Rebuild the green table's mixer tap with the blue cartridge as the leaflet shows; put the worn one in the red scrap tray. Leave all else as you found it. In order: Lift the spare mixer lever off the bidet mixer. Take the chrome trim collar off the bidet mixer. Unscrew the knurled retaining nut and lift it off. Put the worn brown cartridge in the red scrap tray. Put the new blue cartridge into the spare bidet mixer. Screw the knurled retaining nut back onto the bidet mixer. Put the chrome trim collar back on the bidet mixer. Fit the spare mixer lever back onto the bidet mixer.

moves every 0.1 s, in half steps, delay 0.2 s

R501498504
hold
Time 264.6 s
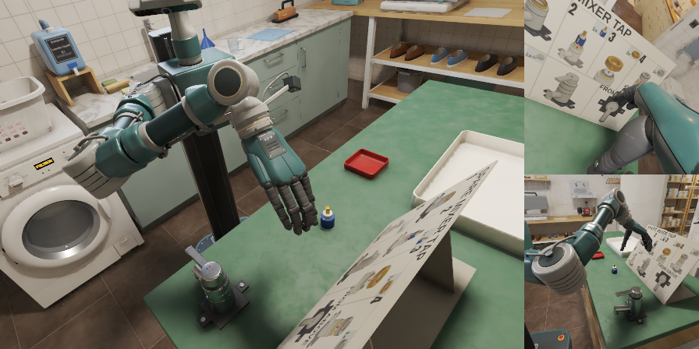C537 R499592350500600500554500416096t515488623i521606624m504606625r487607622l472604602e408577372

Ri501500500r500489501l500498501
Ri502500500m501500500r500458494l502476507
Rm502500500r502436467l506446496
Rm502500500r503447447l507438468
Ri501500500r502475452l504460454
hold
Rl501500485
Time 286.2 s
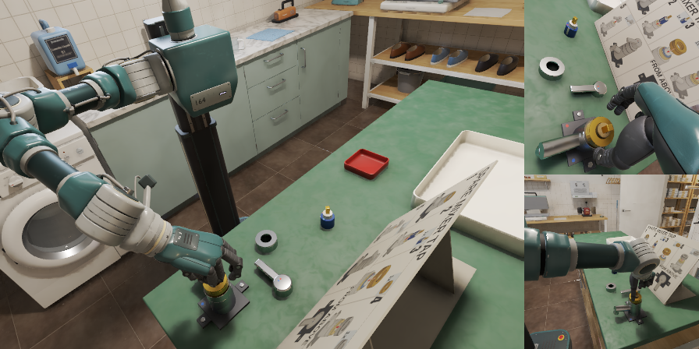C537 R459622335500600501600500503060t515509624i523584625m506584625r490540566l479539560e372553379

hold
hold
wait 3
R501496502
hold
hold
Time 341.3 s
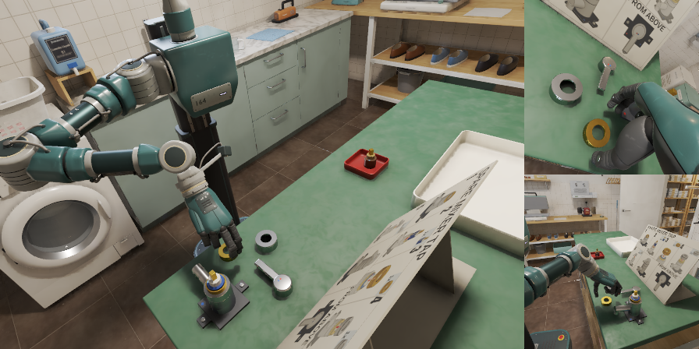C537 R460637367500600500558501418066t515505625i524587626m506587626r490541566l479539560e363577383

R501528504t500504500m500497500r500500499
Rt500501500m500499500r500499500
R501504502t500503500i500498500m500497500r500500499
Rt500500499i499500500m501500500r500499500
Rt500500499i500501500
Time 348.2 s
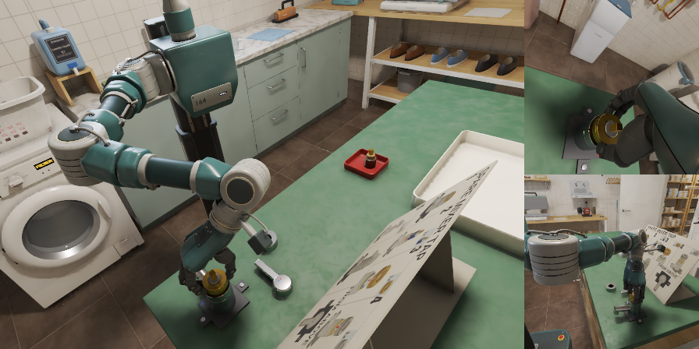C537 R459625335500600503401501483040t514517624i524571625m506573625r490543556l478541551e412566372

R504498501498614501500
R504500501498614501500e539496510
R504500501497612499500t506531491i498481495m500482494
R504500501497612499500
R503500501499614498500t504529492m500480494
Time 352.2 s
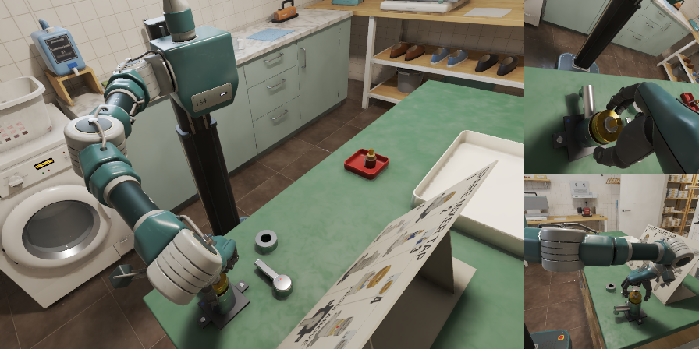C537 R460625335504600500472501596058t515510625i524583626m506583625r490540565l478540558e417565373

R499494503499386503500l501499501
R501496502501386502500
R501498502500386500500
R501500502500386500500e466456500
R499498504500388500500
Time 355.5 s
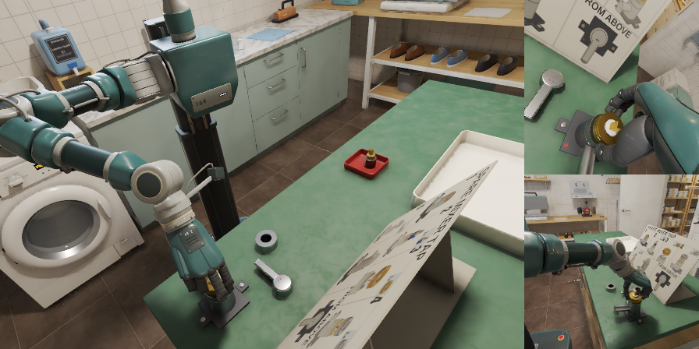C537 R460625335498600499558501418044t515516625i524575626m506575626r490541566l479539560e370553380

R499500504498548501500t501512498i499494498m500494498r500500498l500501498e517520488
R499500503500588500500t502519497i499492498m500491498r500500497l500500497
R501498502498606501500t502519497i499489498m499490498
R501498502499612503500m499490498r500500497l501500497e597490474
R500498500499614503500r500500497
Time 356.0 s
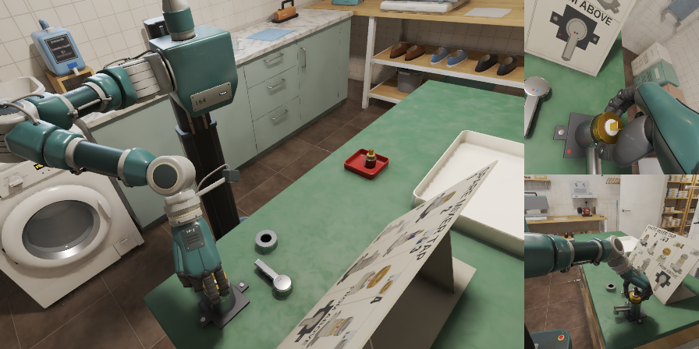C537 R459625335498600501516501401041t515518624i524574625m507574625r490541564l479539557e380555376

R500498500499614503500l501501498e603496485
R499498503499614503500t502519496i498490498r500500497l500500498
R499496503499614503500
R499498503501614502500r500500497l500500498e584512500
R499498503501614502500e582506505
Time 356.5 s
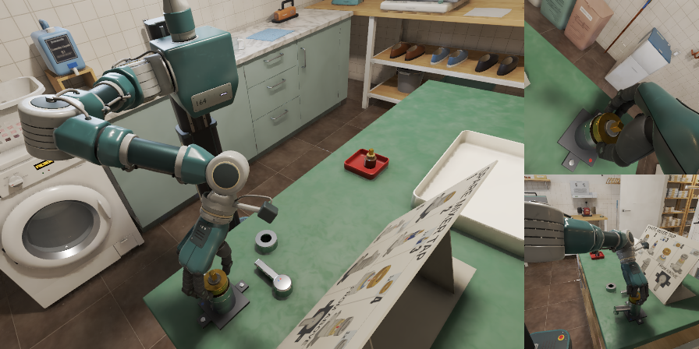C537 R459625335499600502421501438040t515518624i524573625m506574625r490540560l479540554e405555372

R501496502499614503500e574510507
R501496502498614501500r499501499l500501499e559520506
R501496502498612501500
R501496504498612501500
R501498504498612501500t503517497m500489497r500501499l500501499
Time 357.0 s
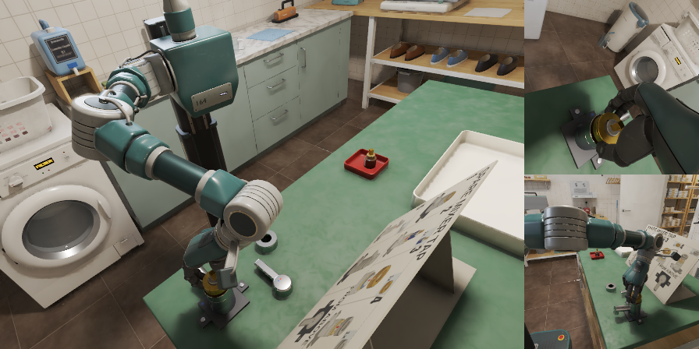C537 R459625335502600502409501541040t514518624i524573626m506574626r490541557l479540552e421559374

R501498504498612501500
R501498502497612499500
R501498502497614499500t501517497i498488498r500501499
R501498502497614499500e403492494
R501500502497614499500
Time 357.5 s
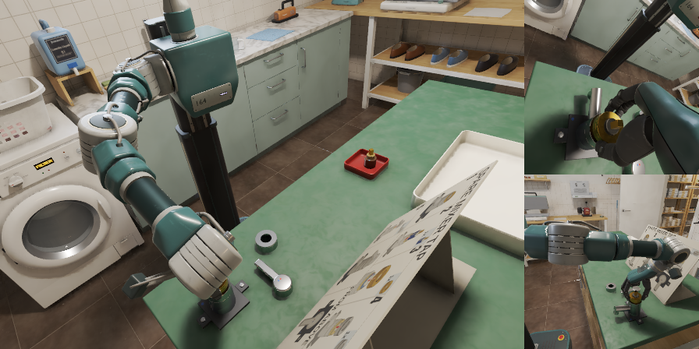C537 R459625335502600500491500600040t516519624i524574626m506575626r490542556l478541551e411565372

R501498504497614499500
R503498501497614499500t499517497i499488497r500501500
R503500501497614499500
R501500502496608499500
R501498502497570497500
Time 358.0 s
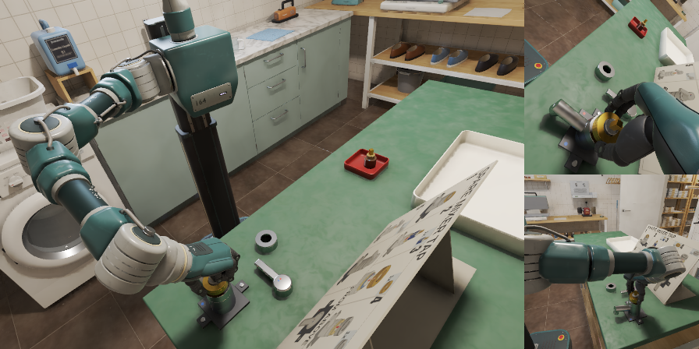C537 R460625335500600499583501556040t516518624i524573626m506573625r490543556l478541551e381561375

R501498502497528497500
hold
hold
R501498502497494499500t500515497i498492499m501493498
R501498502498490501500t500506499i499497499m500497499
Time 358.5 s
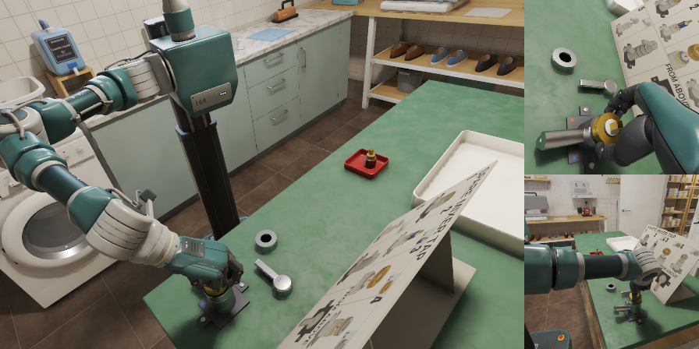C537 R460625335500600498599501516040t515517625i524572625m506573625r490543556l478541551e373559378

R501498502498492501500t500499500i500501500m500501500
R501498502500488500500t499499500
R499498503500450500500t499498500i500502500m500502500
R499500503500408500500t499498500i500502500m500502500
R501500502500388500500t500495500i500505500m500505500r500499501l500500501
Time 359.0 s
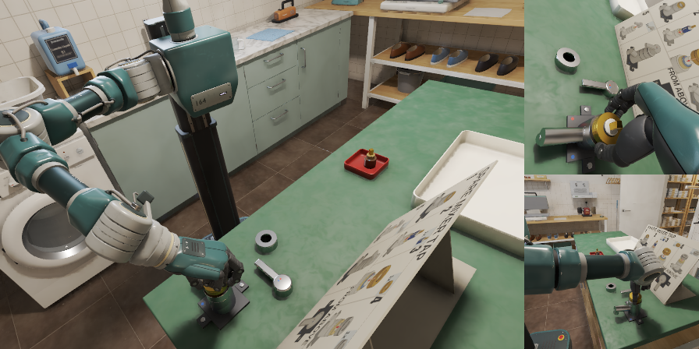C537 R459625335500600498596501527044t516516625i524575626m506575625r490543556l478541551e377560376

R501498502500386500500t500495500i500508500m500508500r500498503l500500503
R499498504500386500500m500506500r500497504l500499503
R499498504500386500500i499503500r500499506l501498506
R501496502501386502500r500499504l500499503
R501496502501386502500l500500503
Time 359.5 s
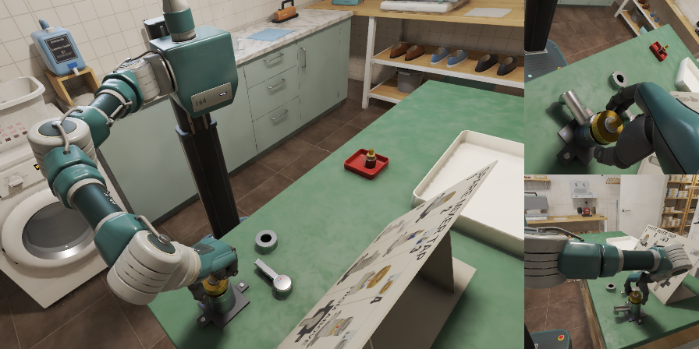C537 R459626335503600498525501597058t515510625i524584626m506583626r490541559l478541554e407565372

R499498504499386503500t500501500r500500502l500500502e573486510
R499498503499386503500r500500502
R498496501499386503500r500500502
R499498503498386501500r500500502l501500501
R499498503498386501500
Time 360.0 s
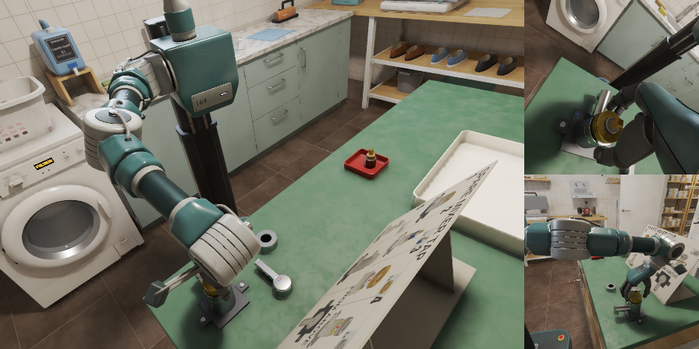C537 R460625335503600502427501568057t515511625i523583626m506583626r490540564l478540558e422561374

R501498502500386500500e468458500
R501498502500386500500l500499501
R501498504500386500500
R501500504500388500500
R501500504502388499500
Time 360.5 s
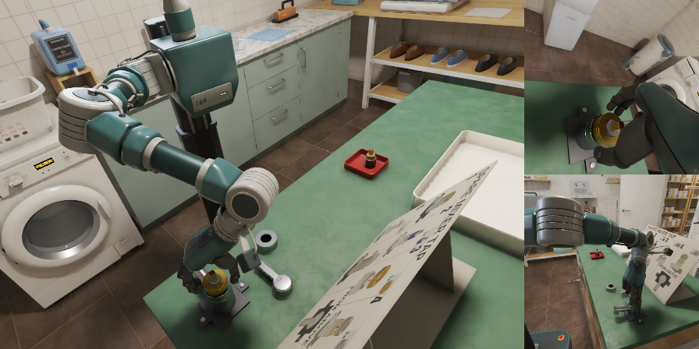C537 R459625335500600503405501467057t515511625i523583626m506583626r490540566l479539559e410550374

R502500506502388499500
R502498506502388499500e398508510
R502498506501388497500
R501500504501388497500
R499500504499396498500
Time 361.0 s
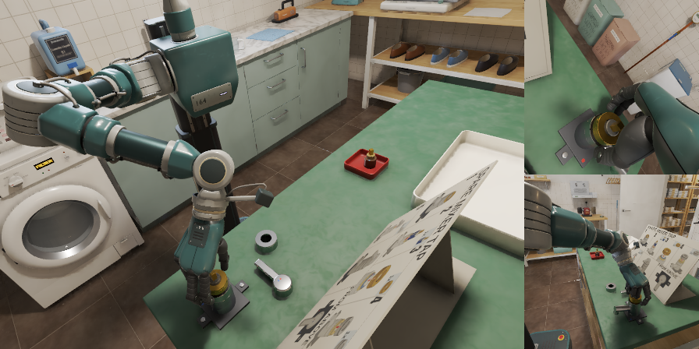C537 R460625335497600502494501400057t515511625i523583626m506583626r490540566l479539560e385549376

R499498503499406498500
R500498500501430496500
R502498499501468496500
Re498498501
R501498502
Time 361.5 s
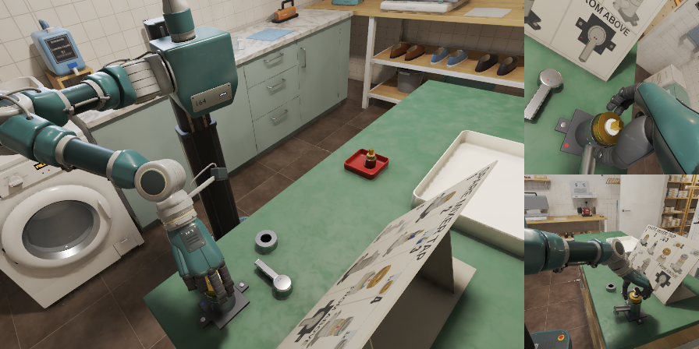C537 R459625335497600499561501421057t515511625i523583626m506583626r490540566l479539560e370552380

hold
R499500503500500500500
hold
hold
R501498504500504500500t500505500i500495500m501495500
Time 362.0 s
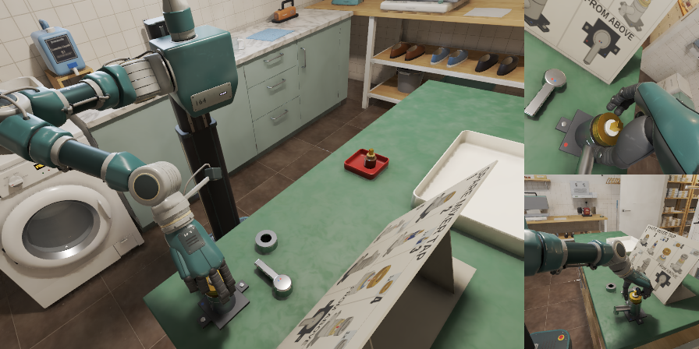C537 R460625335498600499562500421057t515511625i523583626m506583626r490540566l479539560e370551380

R501498504500508500500e501512497
R501498504500506500500m500495500e499514498
R499500503500504500500t500504500i500495500m500495500e496514499
R501498502500504500500t500504500i500495500m500494500
Ri500495500
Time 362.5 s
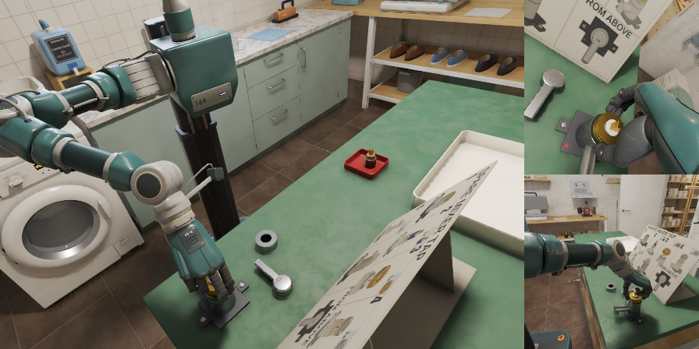C537 R460625335498600499558501419047t515516625i523578626m506577626r490540566l479539560e370553380

R501498502498502501500t500500499i500499500m500499500
R501498504498512501500t500508499i500497500m500497499r500500499l500500499
R501500504501550502500t501515498i500494499m499494498r500500497l501500497e523514488
R501500502501590502500t502520496i499491498m499490497
R500498500498610501500r500500497
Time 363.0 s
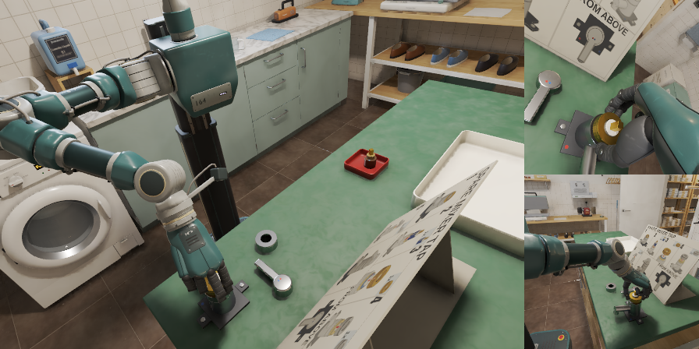C537 R460625335497600500543501410042t515518624i524575626m506575626r490540565l479539559e372555379

R500498500498614501500t502519496i499489498m500489497r500500497l501500497
R500498500499614503500
R500498500499614503500i499490498r500500497e606496484
R500496500499614503500t502520496r500500497l500500498
R499496503499614503500
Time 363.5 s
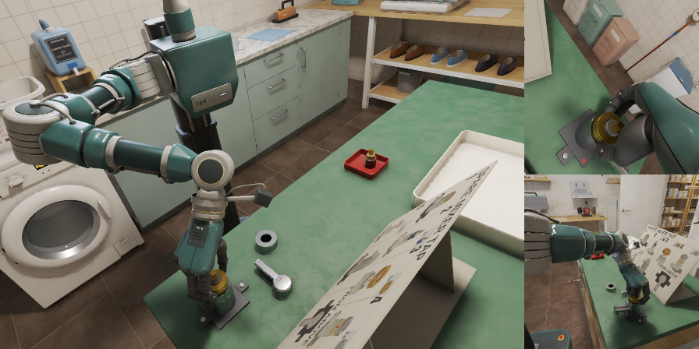C537 R460626335499600502443501418041t515518624i524573625m506574625r491540561l480539555e396555373

R499498503499614503500e585506502
R499496503501616502500t503520496r499501498l500501498e586498505
R501496502499614503500e575504509
R501496502498614501500
R501496502498614501500
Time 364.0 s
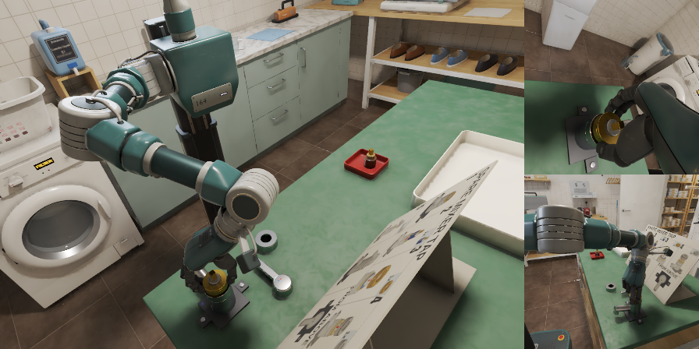C537 R459626335501600503401500511041t514518624i524574625m506574626r490541557l479540552e417556373

R501496502500612500500r500502499l500501499
R501496502500612500500
R501496504497614499500
R501498504497614499500
R501498502499614498500
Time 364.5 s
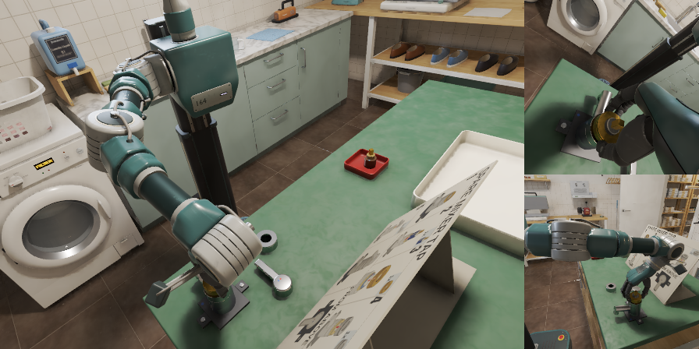C537 R459626335502600500462501592041t516519624i524575625m506575626r490542556l478541551e419565373

R501498504499614498500
R501498504497614499500e385490502
R501498504497614499500
R501498504497616499500
R503498501497616499500
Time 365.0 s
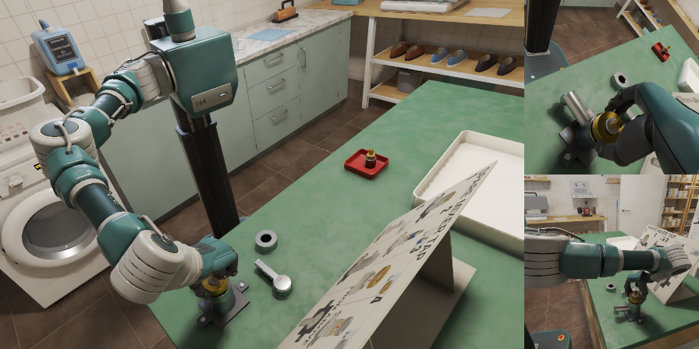C537 R459626335500600498562502578041t516519624i524574625m506574625r490542556l478541551e392564372

R503498503499606496500
R503498503499566496500
R503498503499524498500
hold
hold
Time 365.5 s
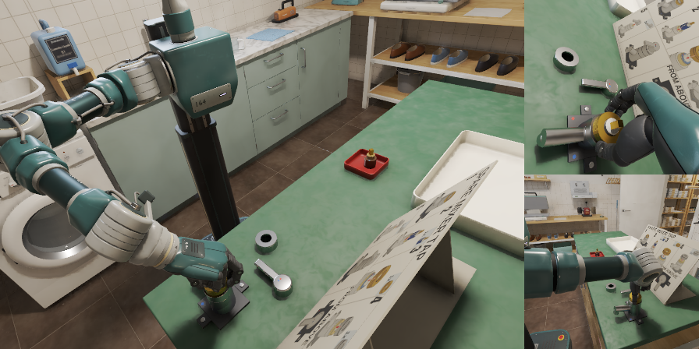C537 R459626335499600498599501517041t516518624i524574625m506574625r490542556l478541551e373560378

R501498502499496498500t501515497i499493498m500493498l500501500
R501498502499492498500t500505500i500498500m500498500
R501498504498492501500t500499500i500501500m500501500l500499500
R501498504498488501500t499499500i500501500l500499500
R499498503500450500500t499499500i500502500m500502500
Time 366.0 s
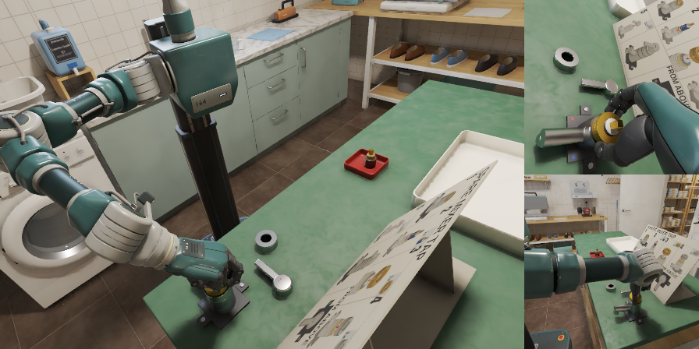C537 R460626335500600497598501521044t517516625i524575625m506575625r490542556l478541551e373561377

R498498501500408500500t499498500i500503500m500503500
R501500502502390499500t500495500i500506500m500506500r500499501l501500501
R501498502502386499500t499495500i500508500m500507500r500497503l501500503
R501498504500386500500i500505500m500505500r500498506l501499503
R499498504501386502500l501499506e632506497
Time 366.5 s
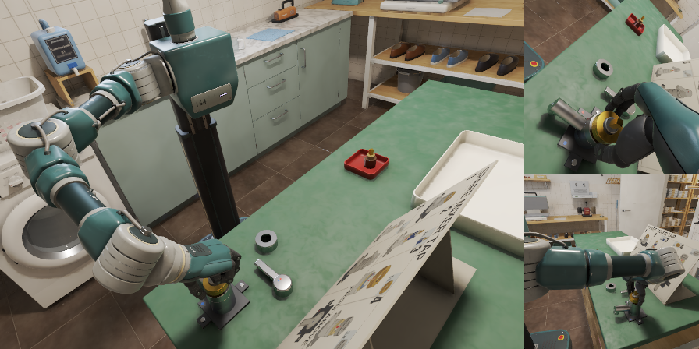C537 R460626335503600498555500584054t516512625i524581625m506581625r490541557l478540552e394565372

R499496503501386502500r500500503
R499496503501386502500r500500502
R499498504499386503500r500500502l500500502e575488509
R499498503499386503500r500500502l500500502
R499496503499386503500r500500502
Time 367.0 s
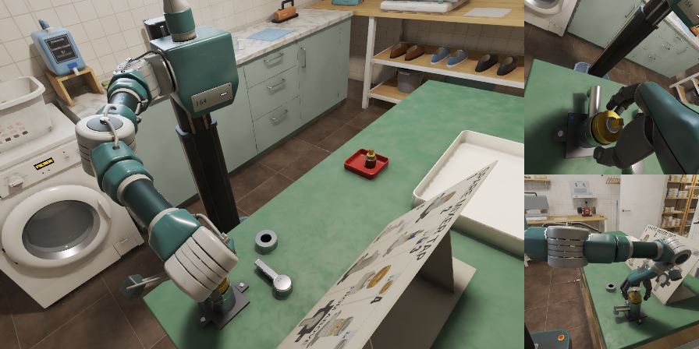C537 R460626335504600501452501588058t515510625i524583625m506583625r490540563l479539558e420564373

R499498503499386503500r500500502
R499498503500386500500e479456501
R499498503500386500500
R501498502500386500500
R501500504500388500500
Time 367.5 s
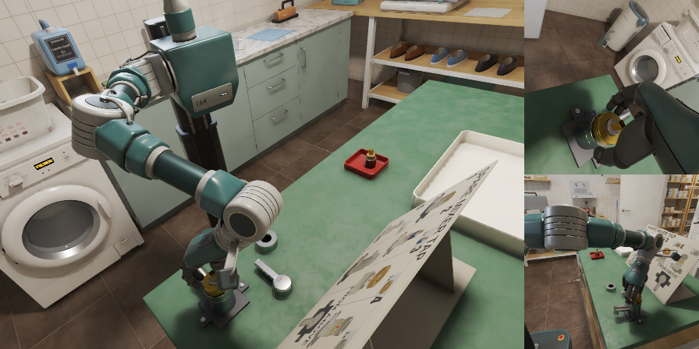C537 R459626335501600503400501499058t515510625i524583625m506583625r490540566l479539559e416554374

R501500504502388499500
R501498504502388499500
R502498506500388500500
R502500506499388498500e396512509
R502500506501388497500
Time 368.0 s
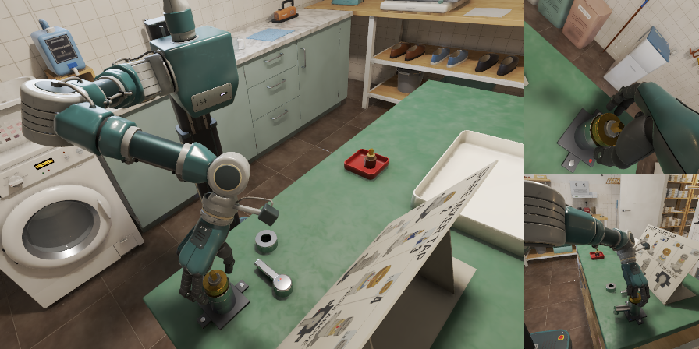C537 R459626335498600502453501412058t515510625i524583625m506583625r490540566l479539559e397547374

R499500504502388499500
R501498504501396497500
R501500502501406497500
R500498500499430498500e457506516
R499496498499468496500
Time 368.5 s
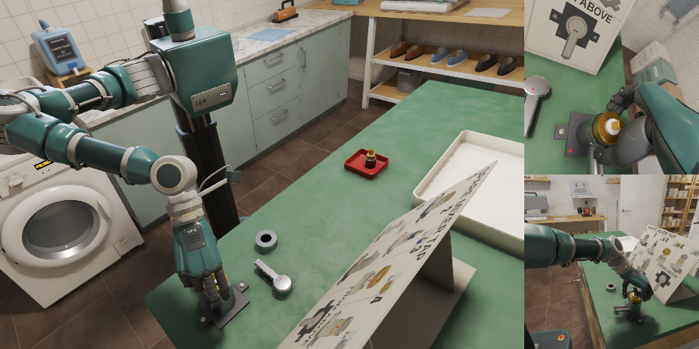C537 R460626336496600500550502413058t515510625i524583625m506583625r490540566l479539559e372551379

hold
R501500502
hold
hold
R501498504500504500500t500503500i499497500m500497500
R501498504501508502500t500505500i499495500m500495500e499508498
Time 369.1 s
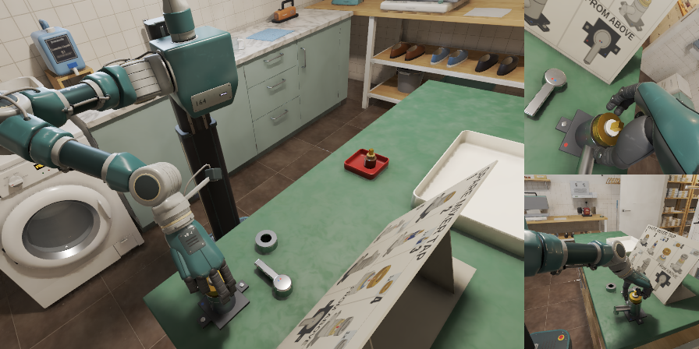C537 R460626335498600499562500421058t515510625i524583625m506583625r490540566l479539559e370551380

R501500504i500495500m500495500e499518496
R499500503500504500500t500504500i500495500m500495500
R499500503500504500500t500504500i500495500m500495500
Rt500504500i500495500m500495500
R503498503500502500500t500504500i500495500m500498500
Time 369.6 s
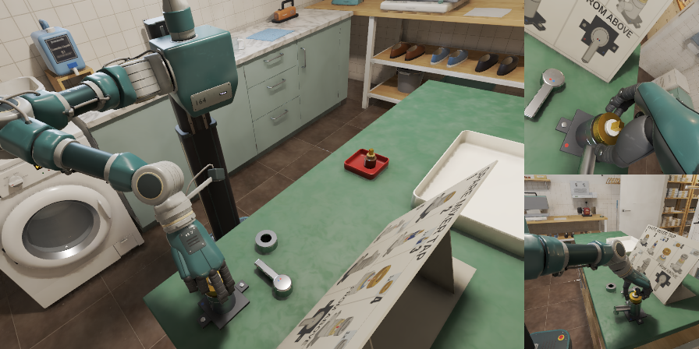C537 R459626335497600499558501418045t515516625i524576625m506576626r490540566l479539559e370554380

R501498504500512500500t500504499i500498500m500497499
R501498504500548500500t501515498i499494499m500493498r500501498l500500498e518518490
R501498502498588501500t502524494i499490497m500488496r500500497
R500498500498608501500t503525494i498488497m500487496l501500497
R500498500499610503500t503526493i498486497m500485495r500500497
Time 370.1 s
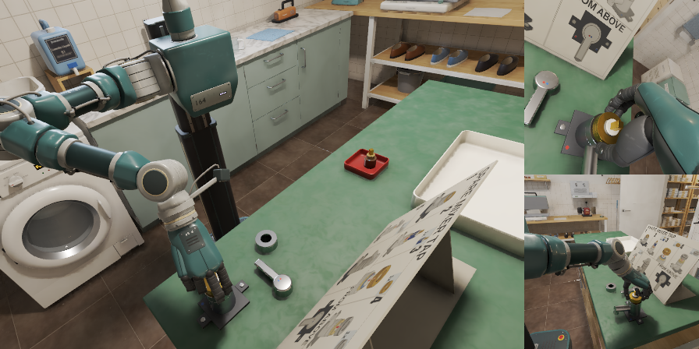C537 R459626335498600501535501406042t514518624i524574626m506575626r490540565l479539559e375556377

R500498500499610503500r500500497l501501498e598496478
R500498500499612503500l500500498e604492485
R498496501499612503500m499486496r500500497l500500498
R499496503499612503500
R499496503499612503500t505527493r500501497l500501498e584510500
